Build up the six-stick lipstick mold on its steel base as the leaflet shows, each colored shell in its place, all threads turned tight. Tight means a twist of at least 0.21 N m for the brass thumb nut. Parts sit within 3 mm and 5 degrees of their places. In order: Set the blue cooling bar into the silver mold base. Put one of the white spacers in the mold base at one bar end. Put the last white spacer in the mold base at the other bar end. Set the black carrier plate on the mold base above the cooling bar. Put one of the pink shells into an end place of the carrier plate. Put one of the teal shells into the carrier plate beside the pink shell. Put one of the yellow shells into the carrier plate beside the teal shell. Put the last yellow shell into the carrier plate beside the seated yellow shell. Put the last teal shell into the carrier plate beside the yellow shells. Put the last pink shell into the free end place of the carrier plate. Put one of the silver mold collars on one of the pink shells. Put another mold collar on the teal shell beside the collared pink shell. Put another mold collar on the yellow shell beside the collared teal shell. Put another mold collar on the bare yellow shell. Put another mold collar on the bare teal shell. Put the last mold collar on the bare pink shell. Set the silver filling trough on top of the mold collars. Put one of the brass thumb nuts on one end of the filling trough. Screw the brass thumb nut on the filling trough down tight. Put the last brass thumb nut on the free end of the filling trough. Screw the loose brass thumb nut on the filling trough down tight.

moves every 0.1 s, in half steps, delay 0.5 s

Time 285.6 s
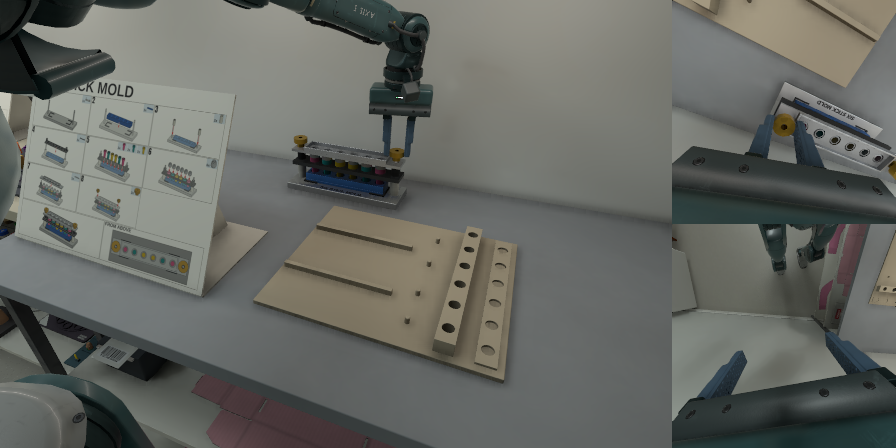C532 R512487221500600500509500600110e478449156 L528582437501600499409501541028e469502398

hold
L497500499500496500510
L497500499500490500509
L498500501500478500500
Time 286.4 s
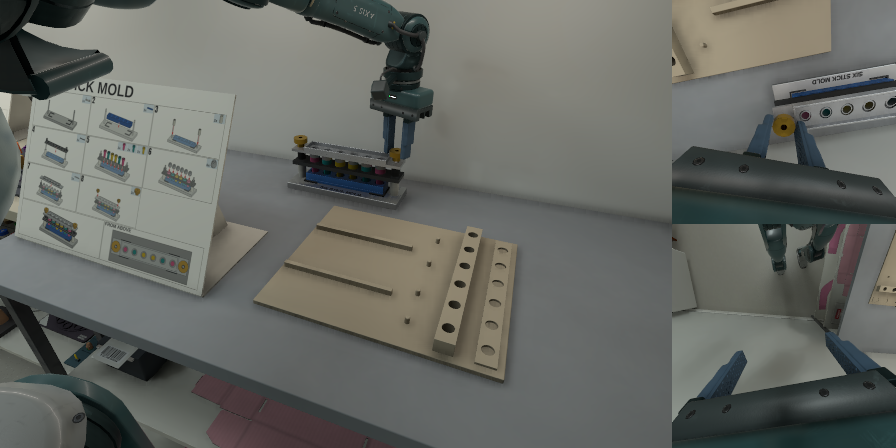C532 R511487221500600500509500600110e478449156 L528582437501600499431501572037e469501398

L500500500500386500500
L500500500499384498500
L500500500499386498500
L501500502500386500500
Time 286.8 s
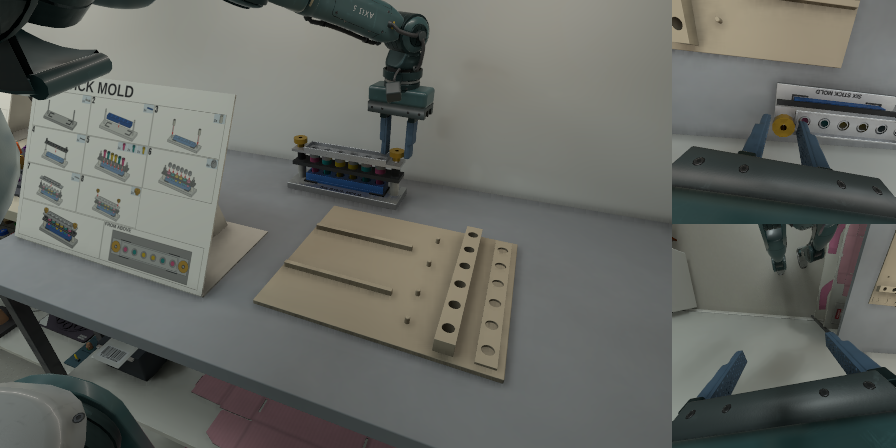C532 R511487221500600500509500600110e478449156 L528582437500600500406500534037e469501398

L500500500500386500500
L500500500500386500500
L500500500500384500500
L500500500500386500500
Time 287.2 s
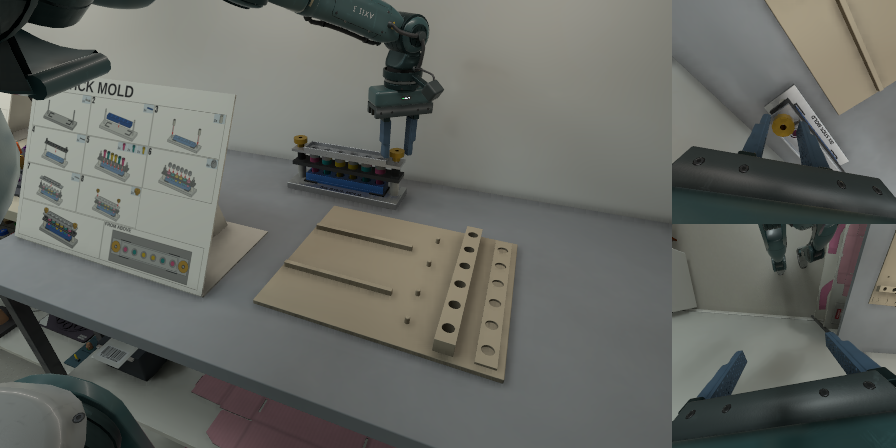C532 R512487221500600500509500600110e478449156 L528582437501600500407500464037e469501398

L500500500500390500500
L500500500500408500500
L500500500500432500500
L500500500500462500500
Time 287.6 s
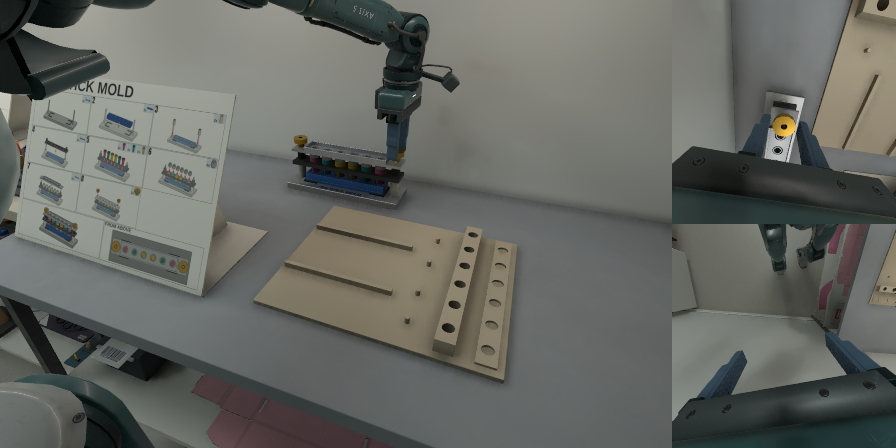C532 R511487221500600500509500600110e478449156 L528582437500600500473500404037e469502398

hold
hold
hold
L500500500500504500480
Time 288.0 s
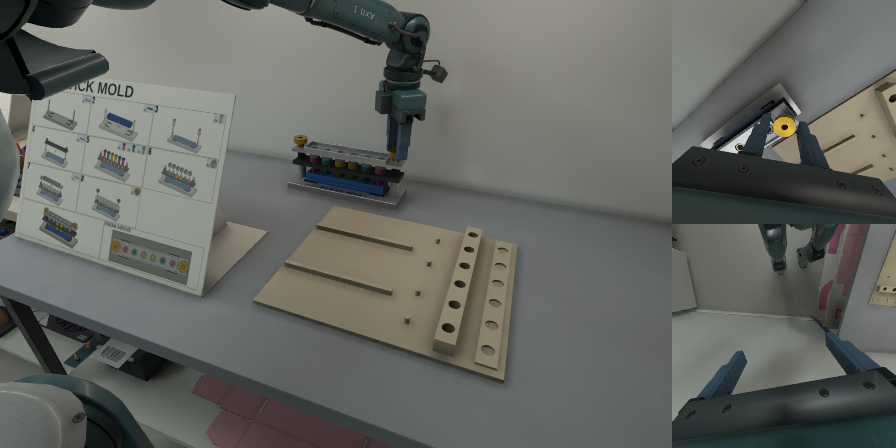C532 R511487221500600500509500600110e478449156 L528582437500600500537500407037e469502398

L500500500500510500500
L500500500500522500500
L498500501500538500500
L498500501500568500500
L500500500500596500500
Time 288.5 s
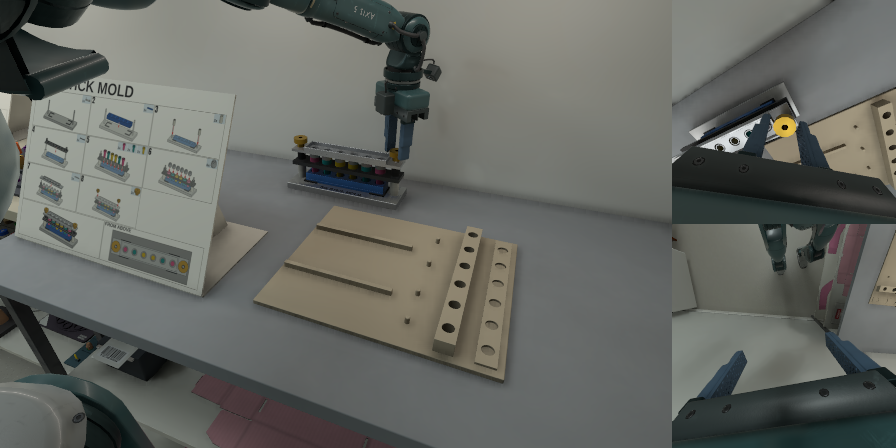C532 R511487221500600500509500600110e478449156 L528582437500600500543500410037e469502398

L500500500500610500500
L500500500500616500500
L498500501500618500500
L498500501500616500500
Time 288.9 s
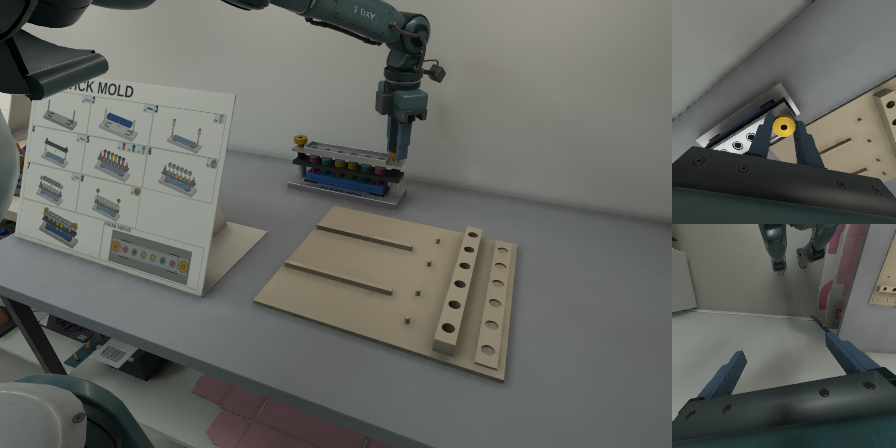C532 R511487221500600500509500600110e478449156 L528582437500600500529500404029e469502398

L500500500500616500500
L500500500500616500500
L500500500500614500500
L498500501500616500500
